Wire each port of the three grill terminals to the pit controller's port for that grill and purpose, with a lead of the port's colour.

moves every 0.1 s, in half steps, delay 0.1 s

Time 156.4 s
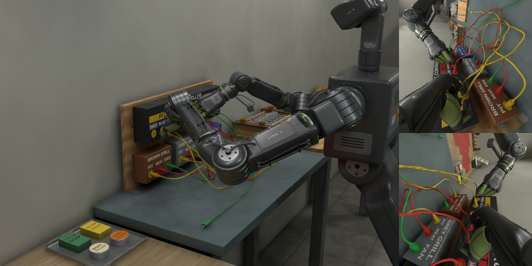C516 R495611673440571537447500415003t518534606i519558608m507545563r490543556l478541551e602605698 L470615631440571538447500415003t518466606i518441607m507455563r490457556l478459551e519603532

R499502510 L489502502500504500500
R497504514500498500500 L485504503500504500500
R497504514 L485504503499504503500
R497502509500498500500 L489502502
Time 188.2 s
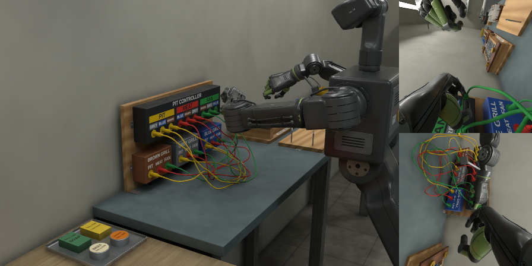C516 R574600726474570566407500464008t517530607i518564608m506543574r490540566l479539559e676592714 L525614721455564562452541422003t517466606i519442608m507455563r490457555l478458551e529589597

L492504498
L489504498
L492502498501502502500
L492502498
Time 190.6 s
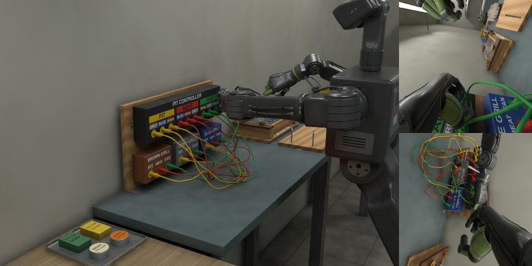C516 R574600726474570566407500464008t517530607i518564608m506543574r490540566l479539559e676593714 L520615724456564563450541424002t522466607i519442607m507455563r490457556l478458550e530581600

L486500497
L486500497
hold
hold
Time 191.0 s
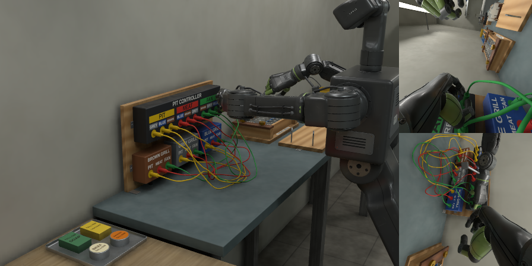C516 R574600726474570566407500464008t517530607i518564608m506543574r490540566l479539559e676594714 L520615724456564563450541424002t523465607i519443607m507455563r490457556l478458550e531580601

hold
L496500491t498487493i502512494
L501498487t500501500i500501500
L502498489t501502500i500498500
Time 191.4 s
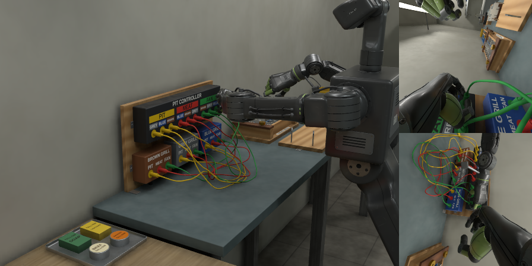C516 R574600726474570566407500464008t517530607i518564608m506543574r490540566l479539559e676594714 L520615724456564563450541423002t522466607i518442608m507455563r490457556l478458550e530584599

L503498491t501504499i500497499
L513502487500498500500t501503500
L521504481501496502500
L523502480502496503500
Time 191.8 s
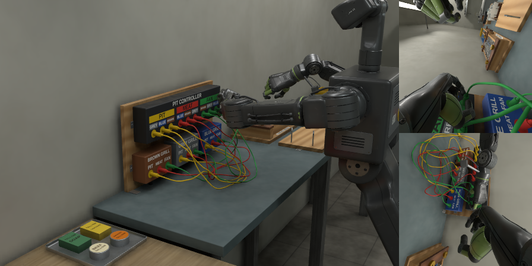C516 R574600726474570566407500464008t517530607i518564608m506543574r490540566l479539559e676594714 L522616722455564562451540423006t523468607i518439607m507455563r490457556l478458550e530586598

L517500482503496505500t500501500
Lt497500500i500499501m500501505r500501502l500501501
L504498495503498501500t496500500m500502507r500502506l501502505
Lt496500500m500501509r500502504l500502504
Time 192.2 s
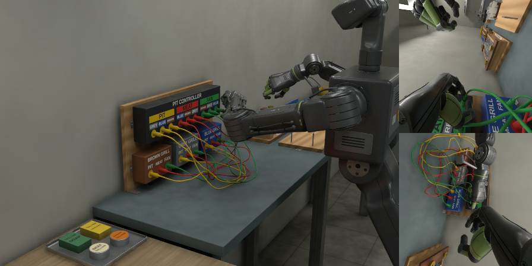C516 R574600726474570566407500464008t517530607i518564608m506543574r490540566l479539559e676593714 L524616720451562562452540422006t521469607i518439607m507456567r490458558l478459552e530596595

Lt496500499r500501507l500502506
Li499499500m499499504r500501505l500501504
Lt498500500m499500502r500501505l501501504
Lm500500502r500500502
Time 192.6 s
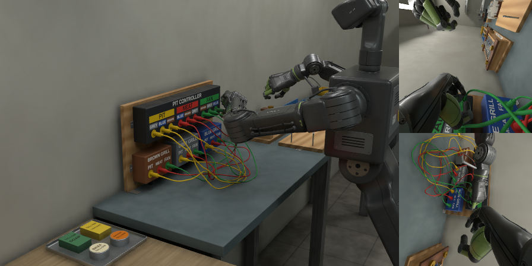C516 R574600726474570566407500464008t517530607i518564608m506543574r490540566l479539559e676593714 L524616720451562562452541422007t517469606i518438608m506457573r490460565l479461559e530596595

Lt500500501m500500501r500500501
L502498499t501495500i501505500
L501498502e500482507
L501498502t500496500e500482507
Li500505500e502492506
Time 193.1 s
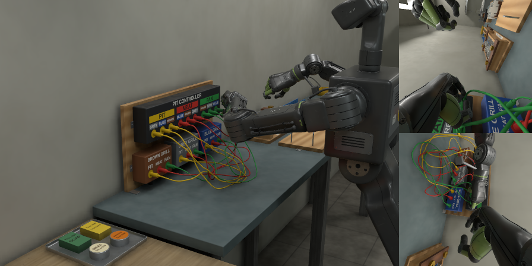C516 R574600726474570566407500464008t517530607i518564608m506543574r490540566l479539559e676593714 L524616721451562562452541422000t518465606i519441608m506457574r490460566l479461559e530594596

L501498497t500499500i500505500
L498494497t500502500i500505500
L493494497t500501499i500501499
L490496499t500497498i501504498m500500499r500500499l500499499
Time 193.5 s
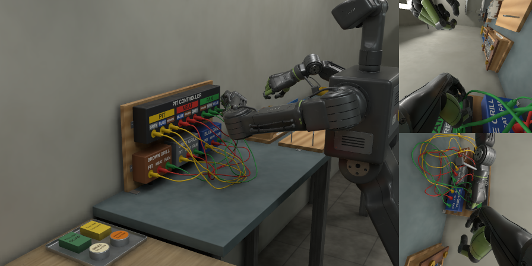C516 R574600726474570566407500464008t517530607i518564608m506543574r490540566l479539559e676593714 L524616721452562562452541422000t518465607i519446608m506457574r490460566l479461559e530593596

L487498501t500493497i501506497m500500497r500500497l500500498
L482500502t500492497i501508497l501500497
L478500502i501507496m500500497r500500497l501500497
L473500503m500500497r500500497
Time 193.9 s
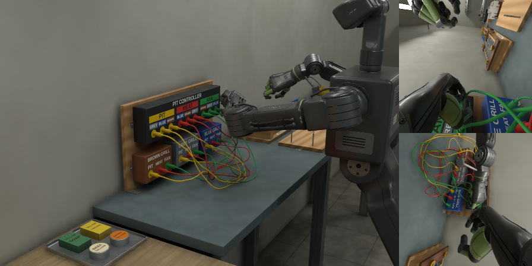C516 R574600726474570566407500464008t517530607i518564608m506543574r490540566l479539559e676594714 L524616721452562563452541423000t519464606i519446607m506456571r490460564l479461557e530592597

L469502503m500500497r500500497l500500498
L464504504498498501500m500500497r500500497l500500498
L462504501
L461502499i501507498m500500497r500499497l500499498
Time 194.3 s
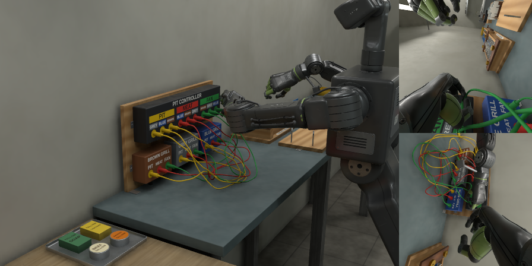C516 R575600725474570566407500464008t517530607i518564608m506543574r490540566l479539559e676594714 L524616723453562563451541423000t521464604i519446606m506456568r490460560l479461554e531589599

hold
Lm500500497l500499498
Lm500499498r499499498l500499499
L472504494t497494499i501506499r499499499
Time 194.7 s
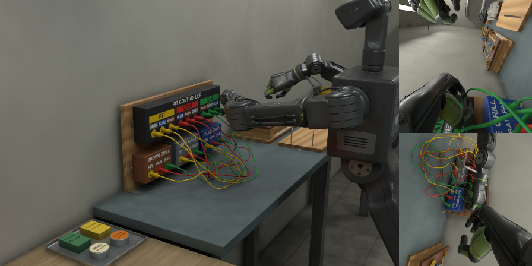C516 R575600725474570566407500464008t517530607i518564608m506543574r490540566l479539559e676594714 L524616723453561563451541423000t521463604i519446606m506456564r491459558l479460552e531589599

L490502488t497498500i500501500m500500502r500501502l500500502
L499502484t496503501i499494501m500501504r500501507l500501503
L500500488t497505502i499492501m500501509r500501506l500502507
L503498493t498506502i499492502m500500508
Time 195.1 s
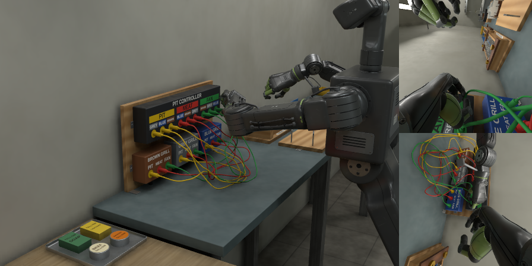C516 R574600726474570566407500463008t517530607i518564608m506543574r490540566l479539559e675594714 L523616721452562562452540422000t519464605i519444606m506456566r490460559l478460553e530592596

L506496494t498506502i499493502r500500502
L507498493i499498500r500500502l501500502
L506500491i500501500m500500501r500500502
L505498492r500500502
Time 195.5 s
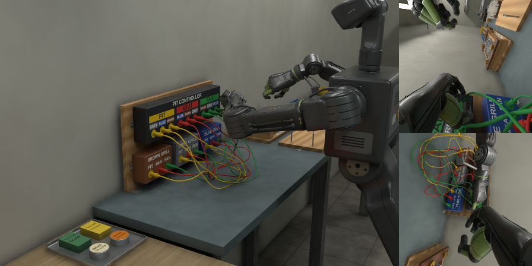C516 R574600726474570566407500464008t517530607i518564608m506543574r490540566l479539559e676593714 L524616720451562562452540422009t517470607i518436608m506456574r490460565l479461559e530594596

hold
L502498496
hold
Lt501500500
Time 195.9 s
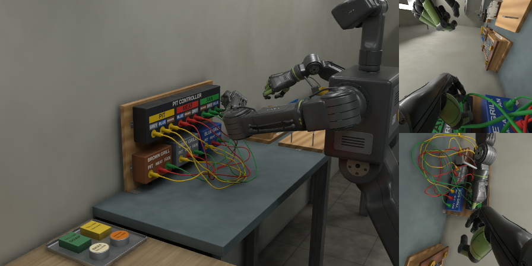C516 R574600726474570566407500464008t517530607i518564608m506543574r490540566l479539559e676593714 L524616720452562562452540422008t517470607i518438608m506457574r490460566l479461560e530594595

Lt501499500
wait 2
L498498497t500497500i500504500
L497498495t500495500i500505500
L497496495i501505500
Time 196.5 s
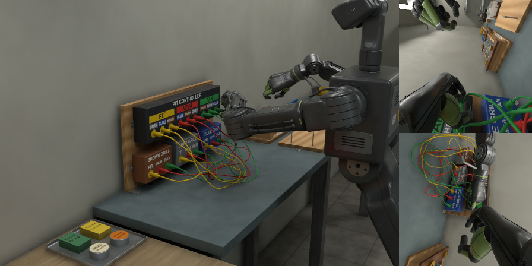C516 R574600726474570566407500464008t517530607i518564608m506543574r490540566l479539559e676593714 L524617720452562562452540422004t518467607i518440608m506457574r490460566l479461560e529594595

Li501505500
L499496498t500498500i501505500
L498494501i500505500
L495494503t500503499i500501499
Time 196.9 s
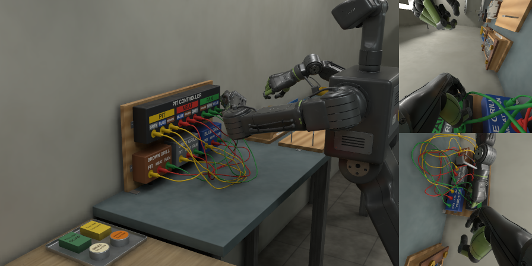C516 R574600726474570566407500464008t517530607i518564608m506543574r490540566l479539559e676593714 L524616720452562562452540422000t518464607i519445608m506457574r490460566l479461560e529594595

L489496502t500498498i500504498m500500499r500500499l500500499
L487498501t500494497i501506496m500500497r500500497l500500498
L484500501t500491497i501508496l501500497
L481502503500498500500t500492497m500500497r500500497
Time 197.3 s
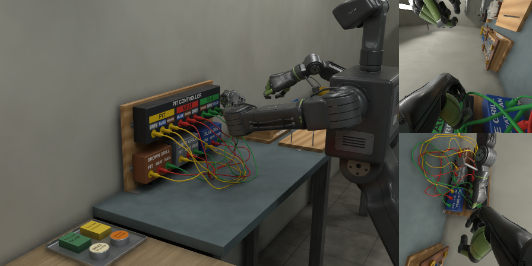C516 R574600726474570566407500464008t517530607i518564608m506543574r490540566l479539559e676594714 L523616721452562562451540423000t519464605i519447607m507456572r490460564l479461558e530591597

L474502505m500500497r500500497l501499497
L470504505m500500497
L466504503m500500497r500500497l500500498
L468504502m500500497r500500497l500500498
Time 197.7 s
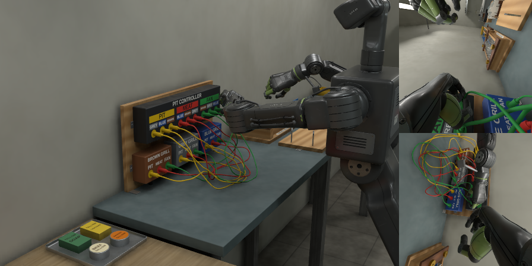C516 R575600725474570566407500464008t517530607i518564608m506543574r490540566l479539559e676594714 L523616722452562563451541423000t519464605i519447606m507456568r490460561l479461555e530590598

L464504504
Lm500500497r500499497l500499498
L463504502
hold
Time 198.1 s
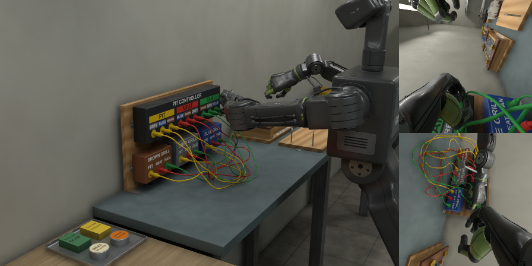C516 R575599725474570566407500464008t517530607i518564608m506543574r490540566l479539559e676594714 L522616722453562563451541423000t520464604i519447606m507456565r490459558l479460553e531589599

Lm500499498r500499499l500499499
L467504500
L480506491t498496500i500502500m500500501r500500501l500500501
L494506483t498501502i499495502m500501507r500501503l501502503
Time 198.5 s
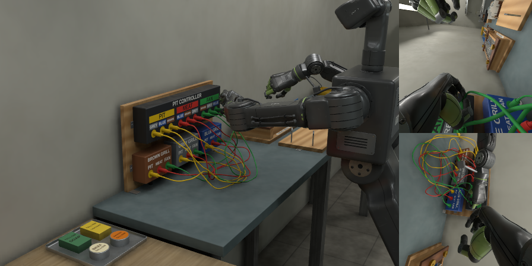C516 R575600726474570566407500464008t517530607i518564608m506543574r490540566l479539559e675594714 L522616722452561563451541423000t519464605i519447606m507455563r490459557l478459552e530590598

L506504480t498505502i498490502m500501506r500501508l500501504
L519500474t499507502i499491501m500501506l500501504
L530480466497496499500t499507501i499493500m499500502
L532460453494490502500t500505501i500498500m499500505r500500502
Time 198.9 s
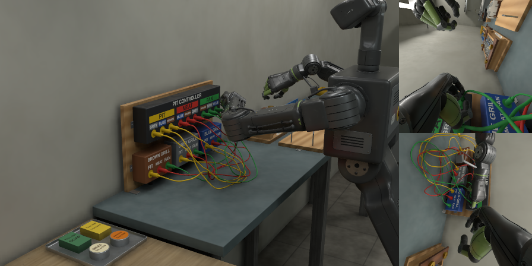C516 R573600726474571566407500463008t517530607i518564608m506543574r490540566l479539559e676594714 L525616717451563560453540421007t517469606i518436608m507457571r490460564l478461557e528596593

L523448428491486501500t500504500r500500502l500500502e474494464
L506446403489482502500t500502500m500500502e463484446
L489450388489484502500t500499500m500499501
L479458383488486500500t500498500l501500501
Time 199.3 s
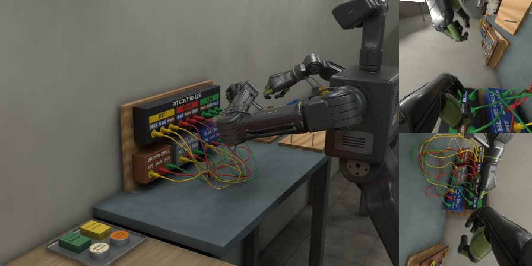C516 R574600726474570566407500464008t517530607i518564608m506543574r490540566l479539559e676593714 L527605698443566550462533414011t517472607i518436608m506457574r490460566l478461558e521594581

L472464383490486499500l501500501
L471468385491488501500
L468474385491488501500t500499500
L466474384491488501500e478472407
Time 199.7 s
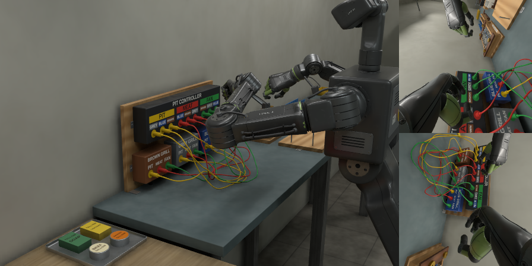C516 R574600726474570566407500464008t517530607i518564608m506543574r490540566l479539559e676593714 L520598673439568540471527408009t517470607i518436608m506456574r490460566l479461559e514590563

L463478384491490501500e484470398
L460478383491490501500e493472397
L458480384493490500500e503474394
L457484382493490500500
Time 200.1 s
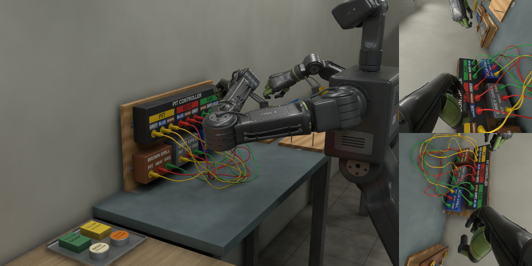C516 R574600726474570566407500463008t517530607i518564608m506543574r490540566l479539559e676593714 L511594647435570531478522405009t517470607i518436608m506456574r490460566l479461559e513584540

L458486384491490501500
L457486385491488501500
L457488385493488500500
L457492385493488500500
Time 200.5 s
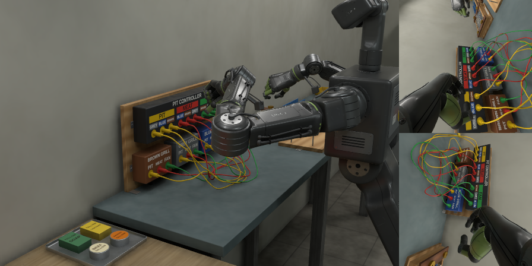C516 R574600726474570566407500464008t517530607i518564608m506543574r490540566l479539559e676593714 L501591622433571522485516402009t517470607i518436608m506456574r490460566l479461559e519580515

L455496386491488501500
L453498387491488501500
L454504389491486501500
L457512392489484502500
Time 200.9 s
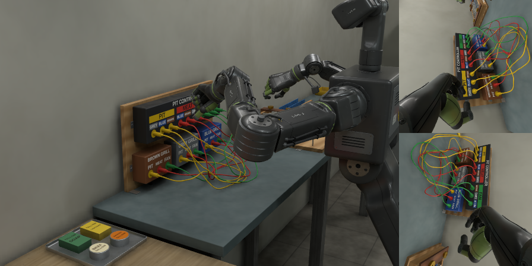C516 R574600726474570566407500464008t517530607i518564608m506543574r490540566l479539559e676593714 L491592597431571511495510401009t517470607i518436608m506456574r490460566l479461559e533575495

L462522408488484500500
L472528430488484500500
L482532457489486502500
L491530479492488503500
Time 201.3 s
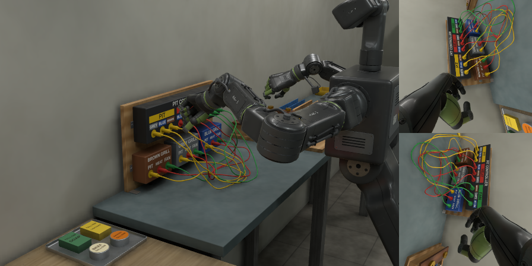C516 R574600725474570566407500464008t517530607i518564608m506543574r490540566l479539559e676593714 L484598580429571497506502400009t517470607i518436608m506456574r490460566l479461559e542573487

L498518494
hold
hold
hold
hold
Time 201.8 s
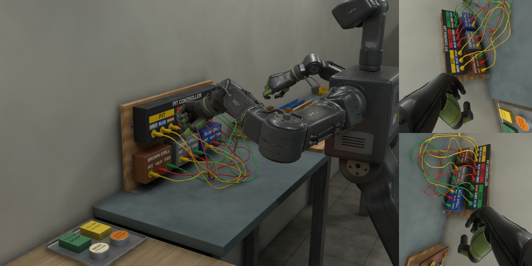C516 R574600726474570566407500464008t517530607i518564608m506543574r490540566l479539559e676593714 L483600580429570494509501400009t517470607i518436608m506456574r490460566l479461559e542573487

hold
hold
L501498502
hold
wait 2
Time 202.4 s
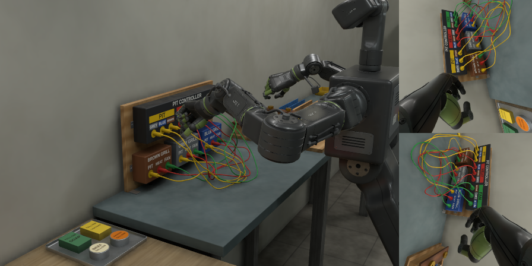C516 R574600726474570566407500464008t517530607i518564608m506543574r490540566l479539559e676593714 L483600580429570494509501400009t517470607i518436608m506456574r490460566l479461559e541573487

hold
hold
hold
hold
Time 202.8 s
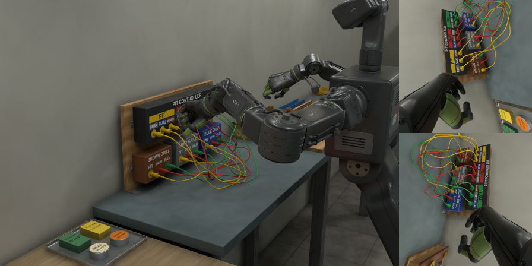C516 R574600726474570566407500464008t517530607i518564608m506543574r490540566l479539559e676593714 L483600580429570494509501400009t517470607i518436608m506456574r490460566l479461559e541573487

hold
hold
hold
hold
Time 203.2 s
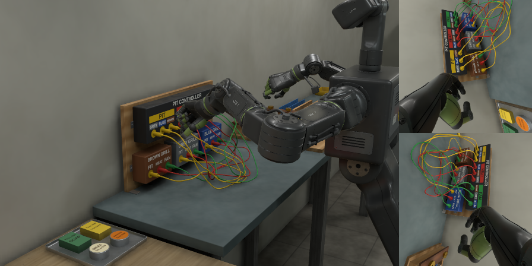C516 R574600726474570566407500464008t517530607i518564608m506543574r490540566l479539559e676593714 L483600580429570494509501400009t517470607i518436608m506456574r490460566l479461559e541573487

done
